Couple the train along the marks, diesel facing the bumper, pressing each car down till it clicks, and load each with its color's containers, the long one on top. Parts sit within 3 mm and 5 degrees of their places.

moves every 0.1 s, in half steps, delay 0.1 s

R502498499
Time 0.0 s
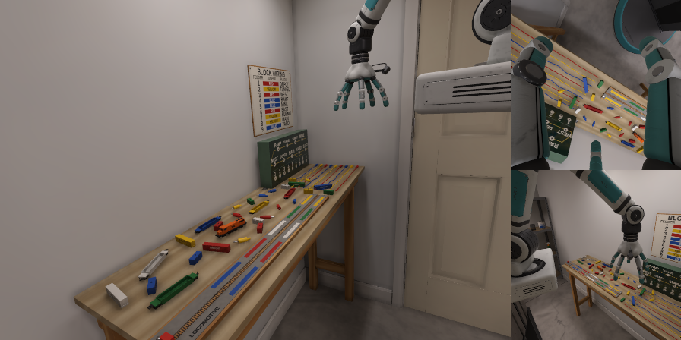C513 R601506506500600500420500440158t500410647i585472647m553573647r447573647l415472647e630380431

Ri502499499l498499499
Ri510497495l490497495
Ri519494489l481494489
Ri518494489l482494489
Ri516495489l484495489
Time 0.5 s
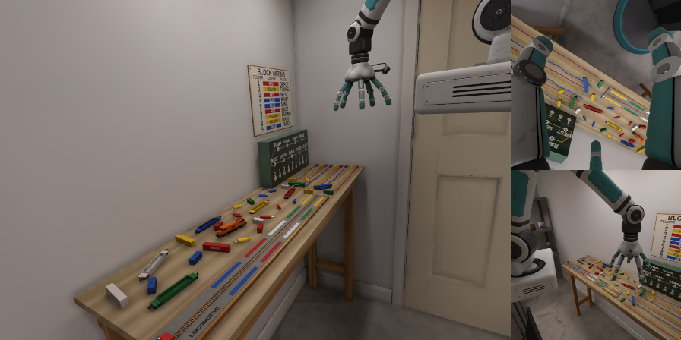C513 R601506506500600500420500440158t500410647i597468640m553573647r447573647l403468640e630381431

Ri512496491l488496491
Ri507498494l493498494
Ri504499496l496499496
hold
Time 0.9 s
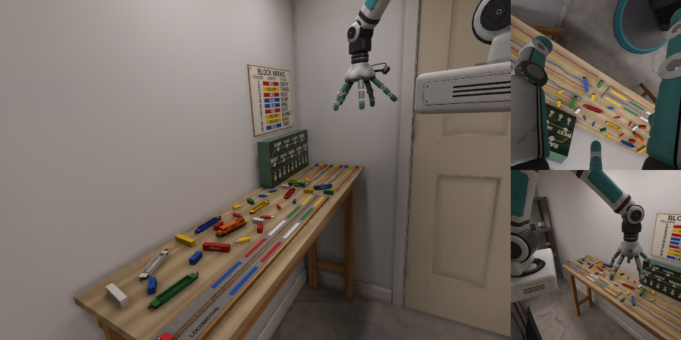C513 R601506506500600500420500440158t500410647i611464630m553573647r447573647l389464630e630381431

R498494494500504500500t500504500m498497500r502497500
R487488489500508500500t500507500m496494500r504494500
R468484479500520500500t500510500m494492500r506492500
R447486467501534502500t500510500m494492500r506492500
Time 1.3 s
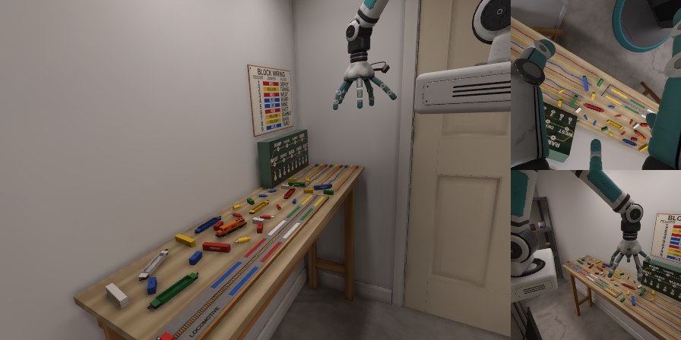C513 R599505505500600500418500443153t500415647i612464629m550568647r450568647l388464629e630380430

R428490456500544500500t500509500m494491500r506491500
R416494449500550500500t500507500m494491500r506491500
R414496449500552500500t500505500m494491500r506491500
R414498449500554503500t500505500m493491500r507491500
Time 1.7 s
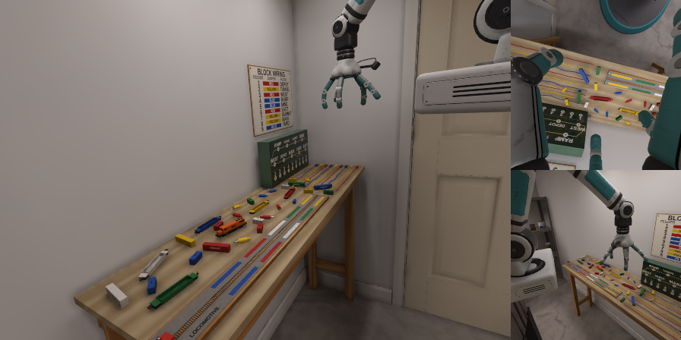C513 R583503495501600500404501474129t500427647i612464629m542558647r458558647l388464629e627379426

R414498449500552503500t500506500m493491500r507491500
R414500449498552501500t500507500m493491500r507491500
R415504448498552501500t500508500m493491500r507491500
R415508448500552503500t500508500m493491500r507491500
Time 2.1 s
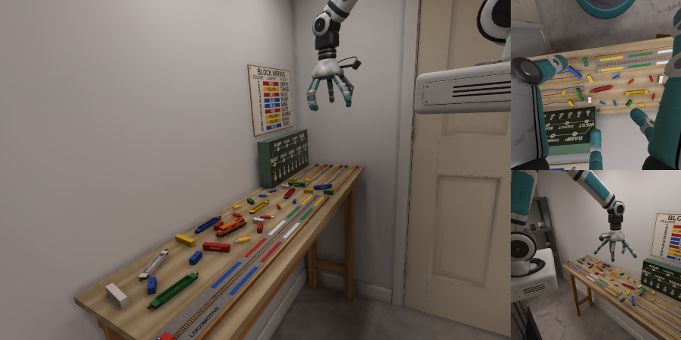C513 R564503484501600500401501512106t500434647i612464629m534547647r466547647l388464629e621380424

R414510449501552502500t500509500m493491500r507491500
R416514449500552500500t500509500m493490500r507490500
R418524451498552501500t500508500m493490500r507490500
R422534453500550503500t500509500m493490500r507490500
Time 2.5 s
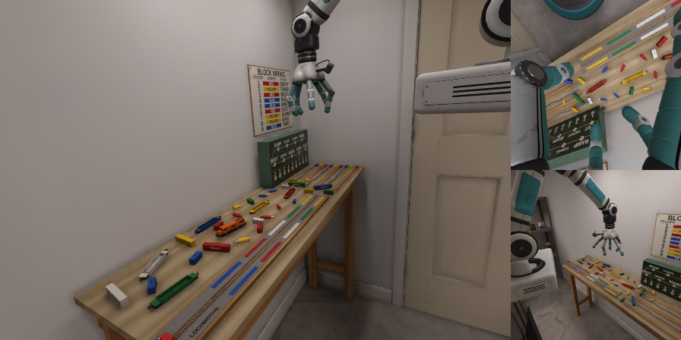C513 R545506474501600500412501548081t500445647i612464629m526537647r474537647l388464629e612383424

R435550461500542503500t500510500m493490500r507490500
R454568471500532503500t500511500m493490500r507490500
R474566484500518503500t500511499m493490499r507490499
R493548493t500511499m493490499r507490499
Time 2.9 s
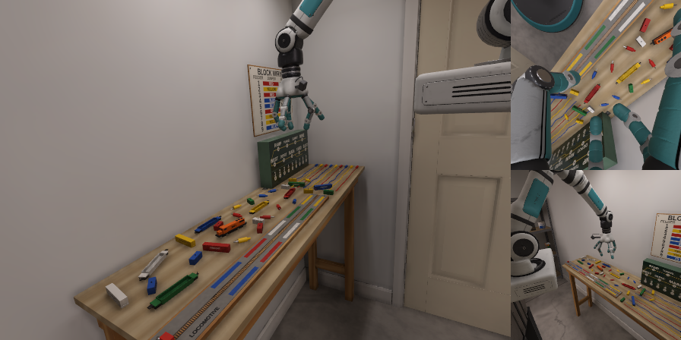C513 R532519466501600500429500571055t500457647i612464629m518525647r482525647l388464629e600389426

R502524499t500511500m496495500r504495500
R504508499500500500500t500512500m497496500r503496500
Rt500511500
Rt500508500
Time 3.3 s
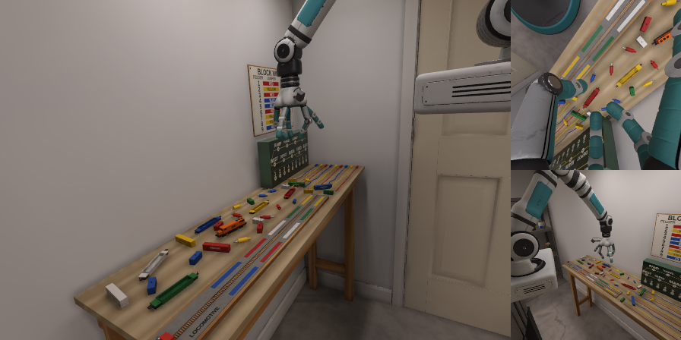C513 R531524466501600500430500571032t500472647i612464629m513518647r487518647l388464629e596392428

Rt500505497i500500501m496494497r504494497l500500501
Rt500501500i501500500m500499500r500499500l499500500
R504496499t500503500r500501500
R507494500t500504499i498501502m498498499r502498499l502501502
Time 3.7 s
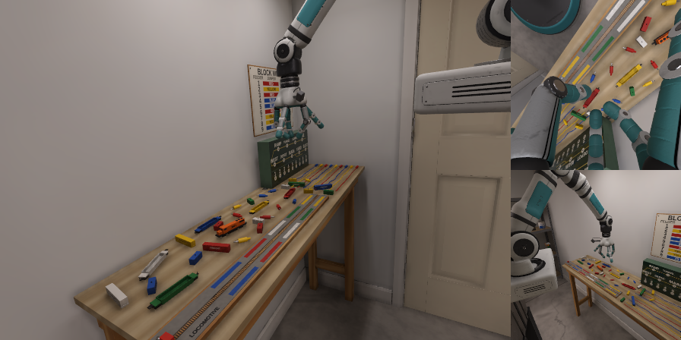C513 R531524466500600500430500571025t500476645i614463629m511515646r489515646l386463629e596392428

Rt500512494i495501504m494492495r506492495l505501504
Rt500501501i499500500m501502501r499501501l501500500
Ri501499498m503504502l499499498
Ri503499497l497499497
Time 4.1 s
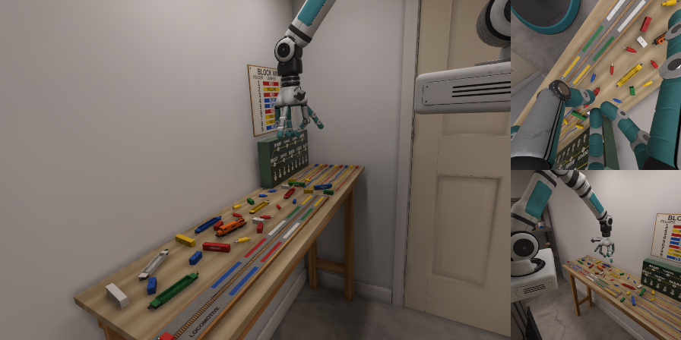C513 R531523466500600500430500571020t500481645i611464630m511514646r490514646l389464631e597392428

B500501500
Rt500499500i501500500r499501500l499500500 B502509500
B504522500
B507536500
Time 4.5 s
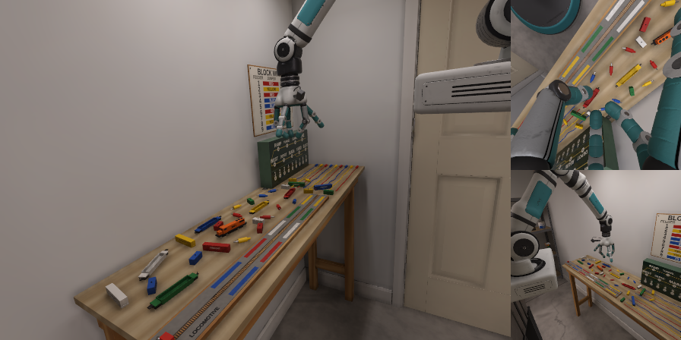C513 R530523465500600500430500571026t500479647i613463628m512517647r488517647l387463628e596392427

B509548500
B510556501
B510559501
B510558500
